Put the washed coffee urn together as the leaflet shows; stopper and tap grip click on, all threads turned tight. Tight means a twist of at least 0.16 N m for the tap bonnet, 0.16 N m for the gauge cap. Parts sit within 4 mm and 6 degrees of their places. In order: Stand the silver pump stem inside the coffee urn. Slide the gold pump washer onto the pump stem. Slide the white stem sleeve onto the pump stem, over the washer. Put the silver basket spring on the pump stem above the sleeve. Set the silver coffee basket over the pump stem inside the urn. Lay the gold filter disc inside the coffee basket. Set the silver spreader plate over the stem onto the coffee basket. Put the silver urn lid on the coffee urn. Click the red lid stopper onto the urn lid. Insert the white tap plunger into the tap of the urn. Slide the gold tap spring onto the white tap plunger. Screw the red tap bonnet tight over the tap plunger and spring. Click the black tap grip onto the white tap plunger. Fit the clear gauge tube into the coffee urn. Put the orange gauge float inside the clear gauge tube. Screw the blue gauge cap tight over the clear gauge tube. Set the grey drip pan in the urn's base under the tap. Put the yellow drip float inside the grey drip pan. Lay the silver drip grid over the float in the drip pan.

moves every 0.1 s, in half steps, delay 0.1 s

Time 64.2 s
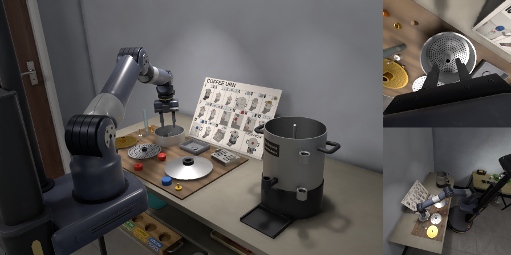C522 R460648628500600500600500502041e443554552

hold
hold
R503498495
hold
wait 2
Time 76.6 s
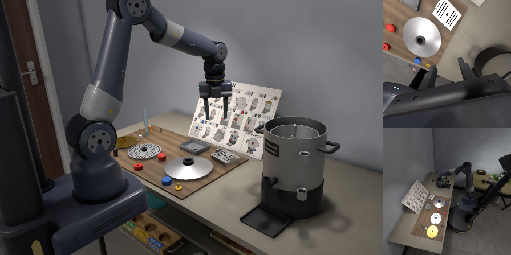C522 R509608544500600500600500502052e454506496

R420528559
R420528561
R420528561
R416530562
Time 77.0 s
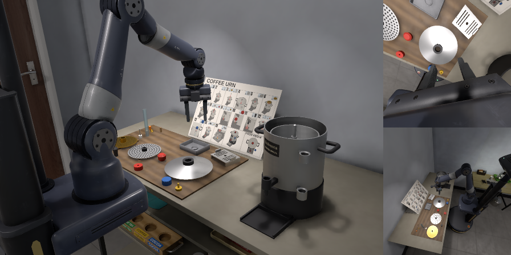C522 R491614558500600500600500502052e449507503

R416530562
R421528563
R419528563
R416530562
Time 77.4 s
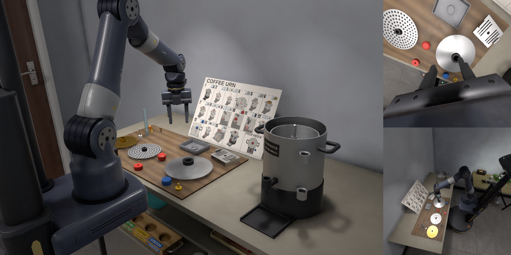C522 R473621572500600500600500502052e444510512

R418530561
R420528561
R420528561
R418528561
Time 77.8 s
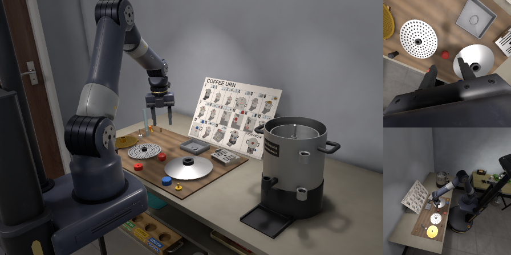C522 R457627584500600500600500502052e440514520

R416530562
R420528561
R418528561
R418528561
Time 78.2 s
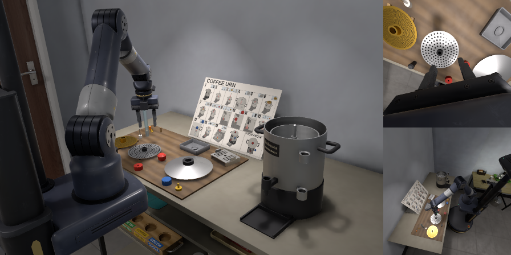C522 R437634600500600500600500502052e430523534

R420528561
R420530561
R420530561
R420528561
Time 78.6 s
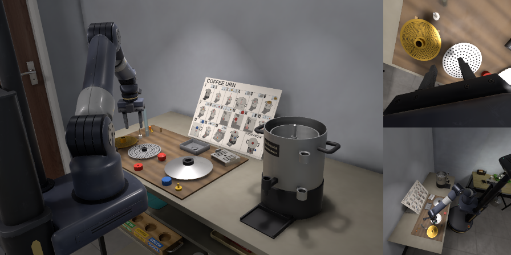C522 R421640612500600500600500502052e424532541

R427532555
R437538546
R462540528
R484536512
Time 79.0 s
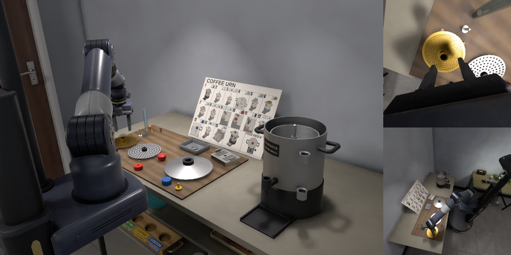C522 R406648624500600500600500502052e415546550

R497522503
hold
hold
hold
hold
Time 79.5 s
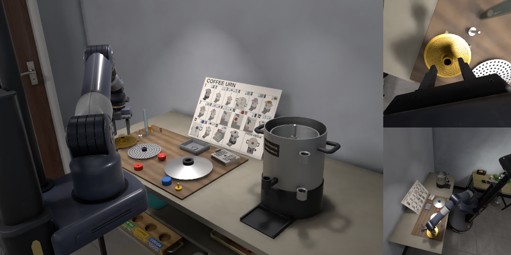C522 R405653624500600500600500502052e414551552

hold
R503498497
hold
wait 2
R500516498
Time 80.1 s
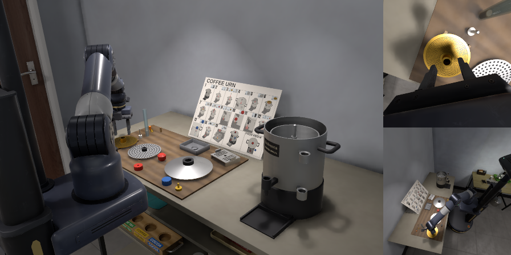C522 R405653624500600500600500502052e414550552

R499534496
R499538496500500498500
R501526498
R501512498
